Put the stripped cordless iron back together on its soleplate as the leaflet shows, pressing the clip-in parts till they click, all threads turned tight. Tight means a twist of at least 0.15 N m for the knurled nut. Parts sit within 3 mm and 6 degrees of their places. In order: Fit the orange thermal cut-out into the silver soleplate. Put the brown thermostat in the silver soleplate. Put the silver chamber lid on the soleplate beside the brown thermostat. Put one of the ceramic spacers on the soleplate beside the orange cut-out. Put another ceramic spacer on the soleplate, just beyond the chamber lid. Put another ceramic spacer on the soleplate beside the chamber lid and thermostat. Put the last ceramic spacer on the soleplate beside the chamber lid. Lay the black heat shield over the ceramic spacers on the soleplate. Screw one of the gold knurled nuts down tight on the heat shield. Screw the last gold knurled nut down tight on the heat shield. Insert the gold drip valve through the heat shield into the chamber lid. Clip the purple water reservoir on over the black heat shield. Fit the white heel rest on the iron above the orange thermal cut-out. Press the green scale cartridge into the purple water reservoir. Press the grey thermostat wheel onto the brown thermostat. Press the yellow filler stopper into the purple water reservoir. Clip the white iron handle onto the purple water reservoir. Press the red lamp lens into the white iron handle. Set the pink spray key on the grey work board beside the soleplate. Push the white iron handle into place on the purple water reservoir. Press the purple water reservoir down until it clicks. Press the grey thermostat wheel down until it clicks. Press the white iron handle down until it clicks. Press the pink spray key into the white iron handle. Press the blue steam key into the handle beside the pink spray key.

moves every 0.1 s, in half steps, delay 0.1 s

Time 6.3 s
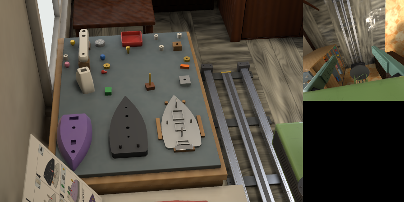C541 R647711710500600500600500509104e646599605

hold
R500506500
R500518500e500518500
R500536500e500536500
R500546500e500544500
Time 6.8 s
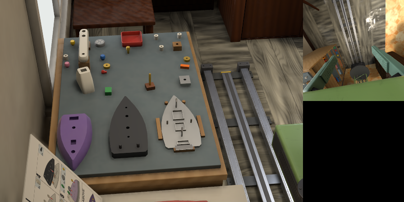C541 R648715710500600500600500509104e646603605

R500546500e501544502
R500542500e500542500
R500532500e499538498
R500514500e498520496
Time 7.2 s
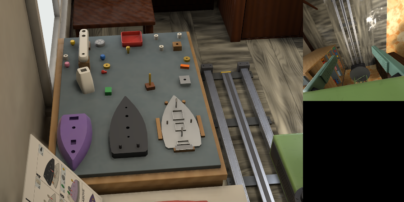C541 R648725710500600500600500509104e646613605

hold
hold
hold
hold
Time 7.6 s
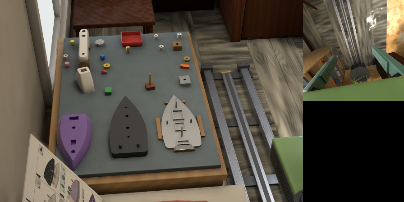C541 R648725710500600500600500509104e646613605

R500474500500498500500
R499446498500492500500
R498426496499482498500
R498422496498472496500
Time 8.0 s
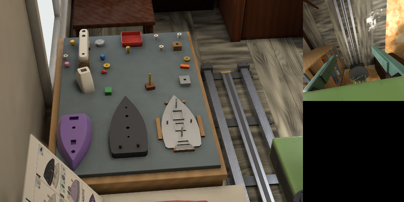C541 R647714709501600500599499516104e646610602

R498422494498468496500
R499424492498468496500
R498426490498466494500
R495430489496466495500
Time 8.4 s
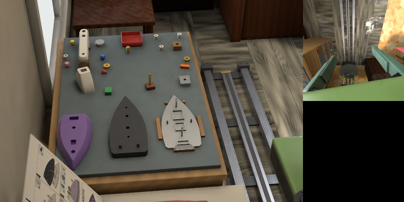C541 R647697708504600499591496541104e644605596

R494428485497468497500
R494430481497468497500
R489432474497466497500
R485436469497466497500
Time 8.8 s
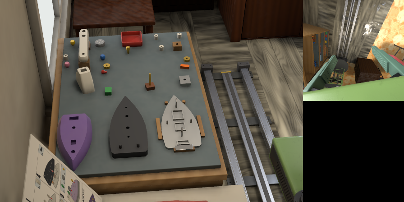C541 R645682704507600498578496563104e643599591

R484440461496468495500
R479450455496468495500
R472464444495466498500
R472478438495466498500
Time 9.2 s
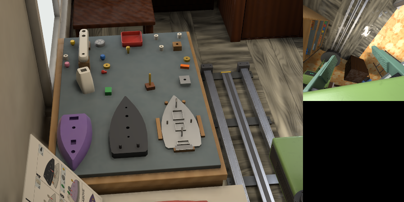C541 R640670693510599497559496581104e639592581

R470492434495468498500
R467500433494468496500
R466506430494468496500
R463510429495472498500
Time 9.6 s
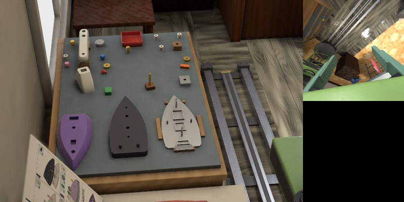C541 R633670679513599496536498593104e636583568

R470516439496482500500
R480522458497492499500
R491516480
R498504494500498500500
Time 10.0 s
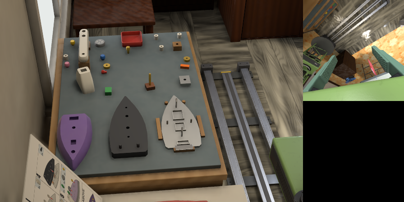C541 R628674669515599496528500596104e633579561

hold
hold
hold
R500500500 B496500506
B489500517
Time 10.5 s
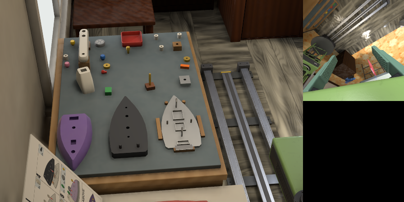C541 R628674669515599496527500596104e633579560

B480500529
B473501540
B466502550
B460504559
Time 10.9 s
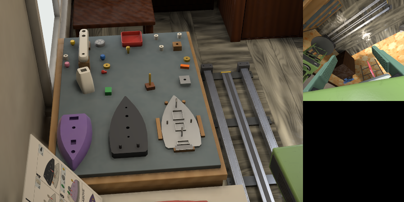C541 R608674656515599497517500599104e622579547

B455506566
B452508571
B450512574
B450516575
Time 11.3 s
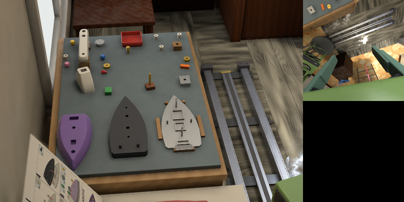C541 R569674623515599501496500600104e604579518

B451518574
B454519572
B459521567
B465521561
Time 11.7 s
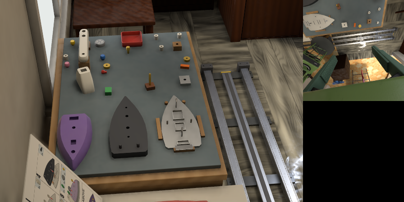C541 R529674577515599504474500597104e587579484

B471519553
B477516543
B483513533
B489509522
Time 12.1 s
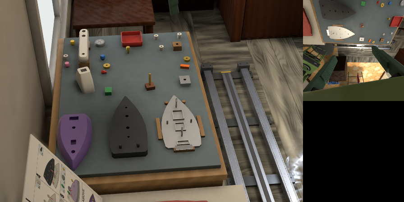C541 R506674542514599507459500591104e578579461

B495504510
hold
hold
hold
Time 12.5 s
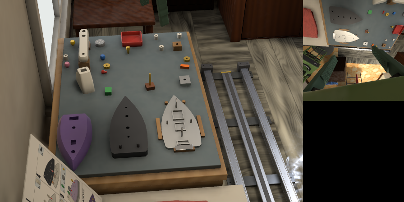C541 R502674535514599507457500590104e578579458

hold
hold
R509484520
R520470542502496499500
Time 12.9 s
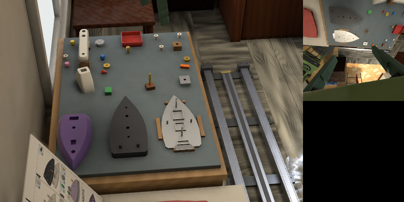C541 R503672537514599507457500590104e578579459

R533472568508490499500
R540482585514486498500
R544490599518482497500
R544496599521476493460
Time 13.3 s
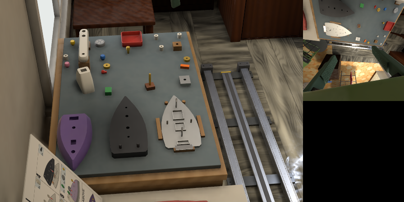C541 R512668555514598517448493585104e581580464

R544506599523474492460
R543516597523476492460
R537538588524476490460
R533560577524476490460
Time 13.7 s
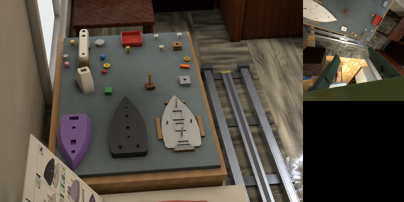C541 R521672576515592536432484571069e584581469

R527576563523476488471
R522584552525476487500
R515592541524476485500
R514594533522478486500
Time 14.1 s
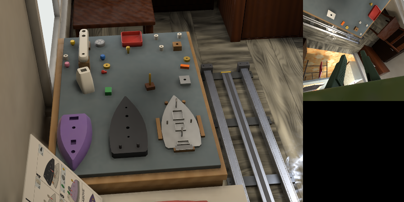C541 R527689588516583554419480555040e582584474

R509592527522480486500
R507586521520482485500
R503584518520484485500
R504582516520484485500
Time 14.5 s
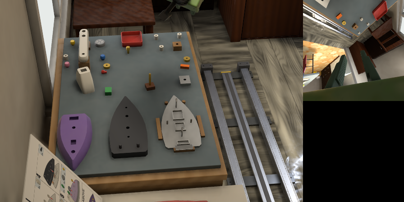C541 R528709594516571568410482540040e576591481

R504582514519484483500
R504584514520484481500
R503588512520484481500
R502590510520486481500
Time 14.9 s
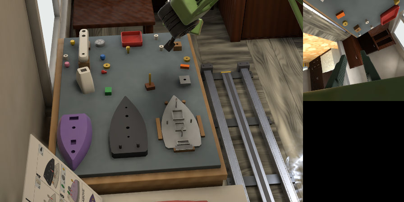C541 R529728596516558580404491526040e566601490

R502592510520488481500
R501594506517490484500
R502586504511492491500
R500566500507496495500
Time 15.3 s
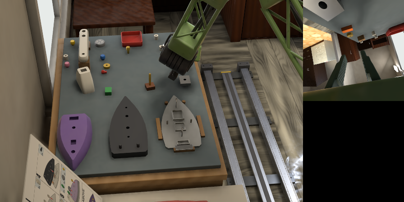C541 R530748598515547587402499518040e556617501

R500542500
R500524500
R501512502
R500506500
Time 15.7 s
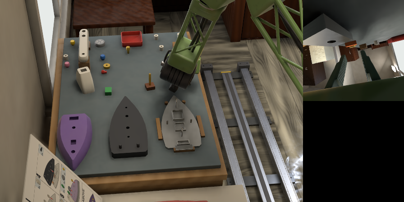C541 R530755598515545588402500517040e553622504

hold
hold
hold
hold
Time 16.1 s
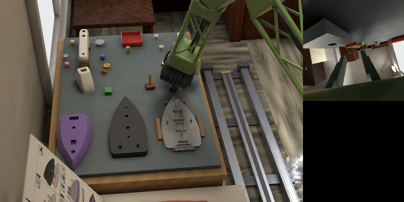C541 R530755598515545588402500517040e552622505

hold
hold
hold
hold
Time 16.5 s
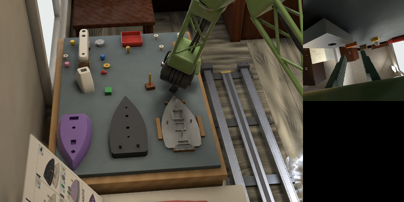C541 R530755598515545588402500518040e552622505

hold
R500514500499500498500
R498526501
R498530501
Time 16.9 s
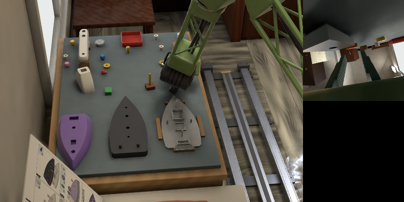C541 R529758598516546588402501518040e551624506

R499522498
R499512498
hold
hold
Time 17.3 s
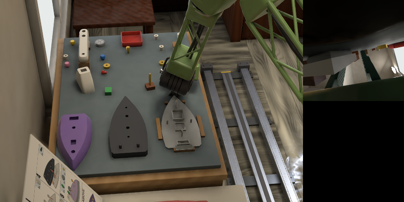C541 R529761598516546588402500517040e550627507

R500502500500500500481
hold
hold
hold
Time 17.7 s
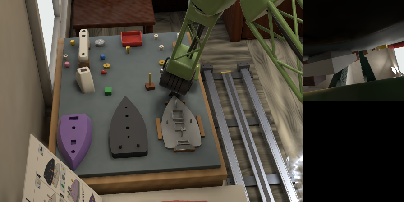C541 R529761598516546587402500518029e550627507

hold
hold
hold
hold
R499472498498500501500
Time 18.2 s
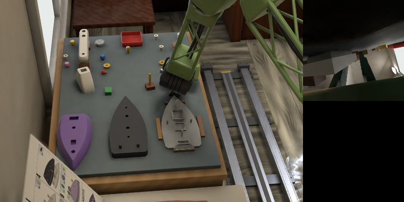C541 R529761598516546587402500518029e550626507

R499444492494500501500
R499430472482498499500
R498440455471498497500
R497454442465498500500
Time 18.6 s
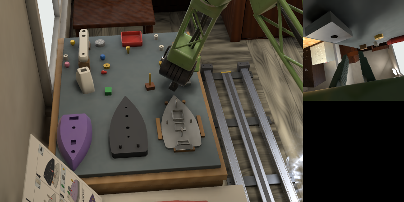C541 R529750593515554583401503517029e557612497

R496474434463498500500
R496488430462498499500
R496494430462498499500
R495500432463498500500
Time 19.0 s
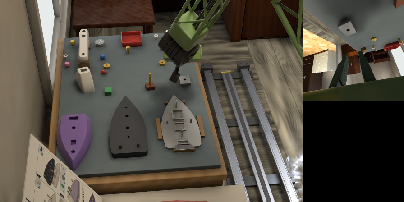C541 R528744579515574566401507513029e563601488

R496504434466498501500
R496506434468498501500
R496508434468498501500
R496506434468498501500
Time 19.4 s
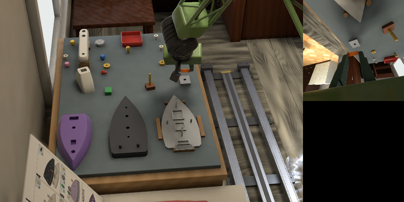C541 R527745564513588546401510510029e567597483

R495504432468496501500
R494506431466496501500
R496506428464498502500
R496504424461496501500
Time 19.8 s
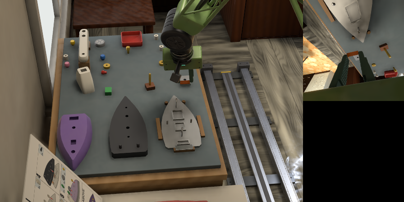C541 R526746549511597524401510505029e568594481

R496502419461496501500
R495502417460496504500
R493502418460496504500
R494504420460496504500
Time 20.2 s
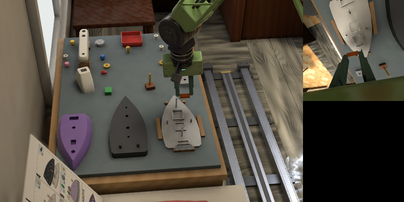C541 R525746532508600496400508499029e569593480

R496506419460496504500
R496508419460496504500
R495520417462496503500
R495534417465498504500
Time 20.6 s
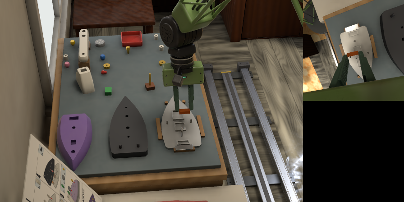C541 R523747514506595469400504494029e567596483

R498542438473498503500
R500542465486498502500
R500534485494500501500
R500522496
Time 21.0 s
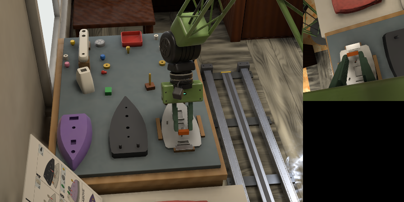C541 R522756503504589455400500492029e562602487

R502510499
hold
hold
hold
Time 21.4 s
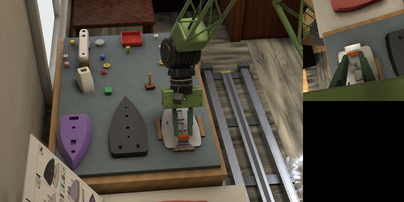C541 R522758503504589454400500492029e561603488

hold
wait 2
R500508500
R499516498
R497518499
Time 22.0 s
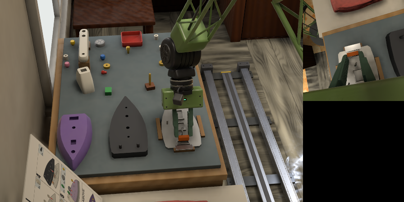C541 R522759502504589454400500492029e560604489

R500516500
hold
hold
R500502500
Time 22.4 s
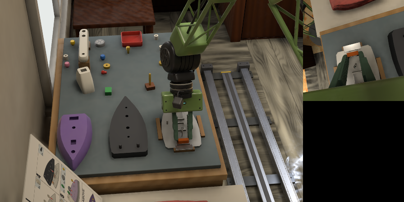C541 R522761502504589454400500492029e559605490

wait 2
R500506500
R500512500
R500518500
R500522500503500501500
hold
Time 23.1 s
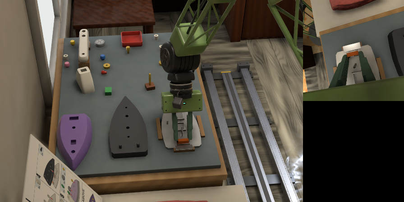C541 R522762503504588453400500492029e559606490

R500520500
R500512500
R500504500
hold
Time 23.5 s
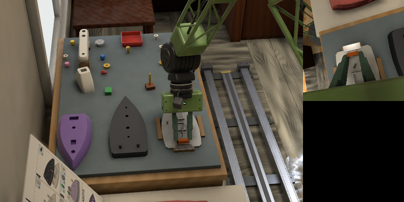C541 R522762503503589454400500492029e559605490

hold
R500500500500500500500
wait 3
R500500500500500500510
R500500500500500500507
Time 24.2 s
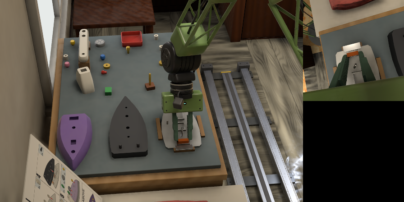C541 R522762503503589454400499492029e559605490

hold
hold
hold
R499478503501500497500
R498452505503502497500
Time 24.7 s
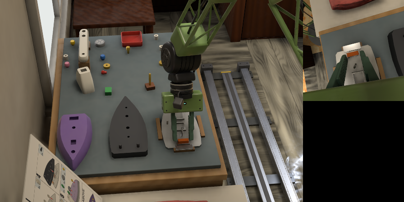C541 R522761503503589454400500492036e560604489

R495438515507512495500
R491438530509524490500
R485448541512530486500
R483464546514532487500
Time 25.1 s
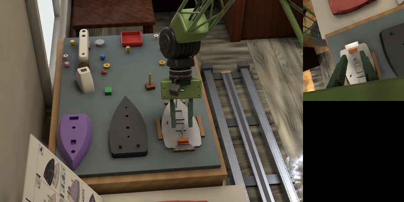C541 R521748508503591459400506505036e566597483

R482476551512532488500
R481482554512532488500
R478488555513532490500
R480492554513532490500
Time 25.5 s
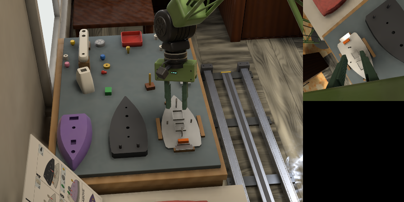C541 R516743519503594467406513530036e567596483

R480494556513532490500
R479496557514532492500
R480498556513534495500
R480500556513534495500
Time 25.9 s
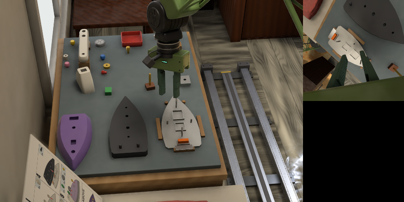C541 R512741532502597476417515554036e566599486

R479502557513534495500
R479504557513534495500
R481504558513534495500
R479504557514534496500
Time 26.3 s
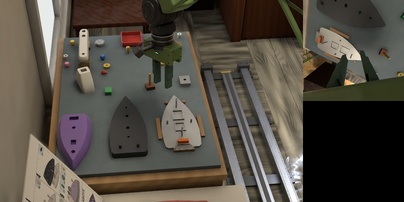C541 R507742544501599485436512575036e564602490

R479504557514534498500
R479506557513534499500
R478510561513534499500
R477516564513532499500
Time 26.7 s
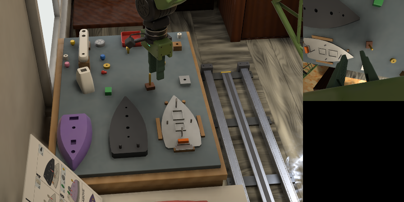C541 R503743557500600494458506591036e561607494

R481524552509522501500
R485528537504512500500
R493524520
R497518508
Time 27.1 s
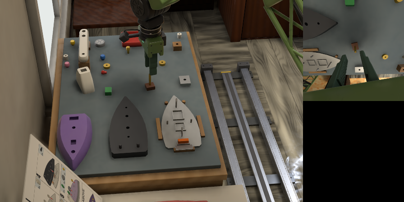C541 R499748568500600499472501596036e558613499

R502506499503500501500
hold
R499500498500500500500
hold
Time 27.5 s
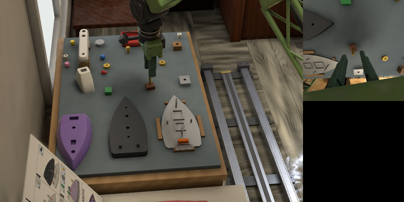C541 R499749568500600500472500596036e558614499

hold
hold
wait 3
R500520500
R499540498
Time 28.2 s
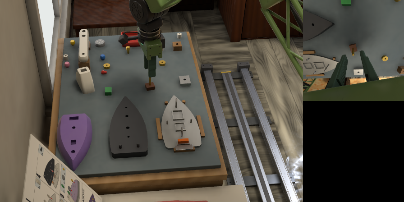C541 R499751568500600500472500596036e557614500

R499554498
R500552500
R500544500
R500536500
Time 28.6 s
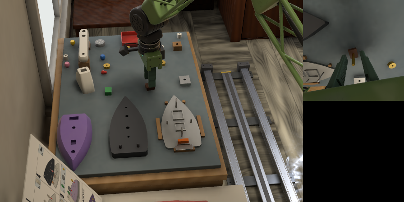C541 R499762568500600500472500596036e554620504

R500520500
hold
hold
R500500500500500500478
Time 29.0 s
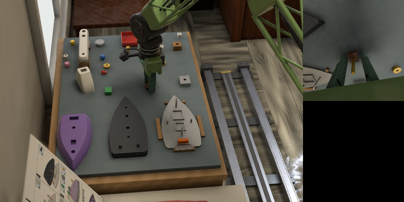C541 R499765568500600500472500596036e553621504

R500500500
hold
hold
hold
